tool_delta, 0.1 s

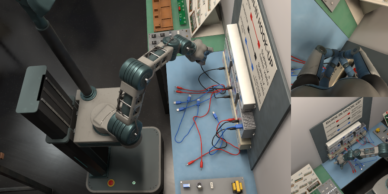R 103 1222 896, 43 82 37, 90 -41 -12, 5, tips 0 -15 154, 8 0 150, 0 9 151, -12 0 153. Base. Camera 1377, -14 87 48, 99 16 0

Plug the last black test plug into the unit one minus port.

R479524480479482532495t500522485i474500477m500472477r532500474 B500500500
